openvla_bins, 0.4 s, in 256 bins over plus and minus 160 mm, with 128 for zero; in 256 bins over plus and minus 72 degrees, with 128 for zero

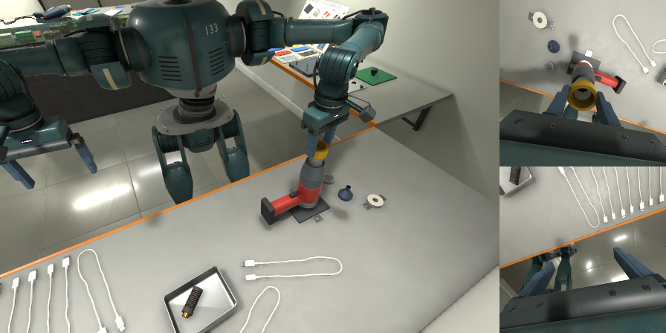R -401 17 528, 1 72 69, -93 26 -26, 110. L 176 -48 631, 2 71 70, -80 43 -42, 48. Base. Camera 642, -1 -72 -69

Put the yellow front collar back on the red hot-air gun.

128 128 128 128 128 128 255 129 145 144 128 128 128 89 128 128 128
